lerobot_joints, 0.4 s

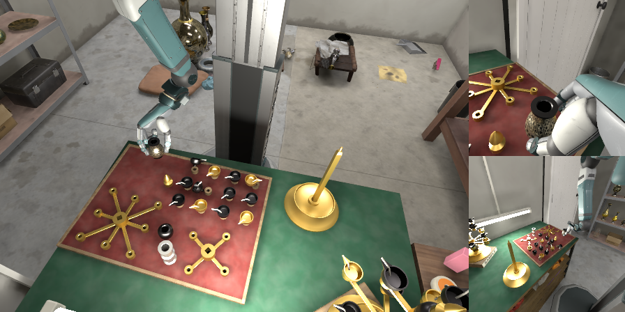R joints 24 99 105 -71 46, 424 -122 95, 45 28 -85, 52 -86 0, 25, tips 14 19 124, 15 73 125, 6 45 63. Torso joints 970. Base. Camera 844 251 700, -61 -19 -77, -33 94 3
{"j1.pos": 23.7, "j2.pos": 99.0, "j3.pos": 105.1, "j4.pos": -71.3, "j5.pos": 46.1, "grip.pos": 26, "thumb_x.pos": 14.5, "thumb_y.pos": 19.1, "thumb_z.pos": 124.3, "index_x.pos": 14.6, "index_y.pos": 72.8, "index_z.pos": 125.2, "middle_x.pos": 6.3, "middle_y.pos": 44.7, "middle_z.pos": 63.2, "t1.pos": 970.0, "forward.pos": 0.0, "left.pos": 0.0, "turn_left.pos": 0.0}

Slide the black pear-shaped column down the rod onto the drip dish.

{"j1.pos": 22.2, "j2.pos": 97.1, "j3.pos": 107.6, "j4.pos": -72.0, "j5.pos": 46.1, "grip.pos": 10, "thumb_x.pos": 17.0, "thumb_y.pos": 42.7, "thumb_z.pos": 119.2, "index_x.pos": 17.7, "index_y.pos": 50.8, "index_z.pos": 119.3, "middle_x.pos": 6.3, "middle_y.pos": 44.7, "middle_z.pos": 63.2, "t1.pos": 970.2, "forward.pos": 0.0, "left.pos": 0.0, "turn_left.pos": 0.0}
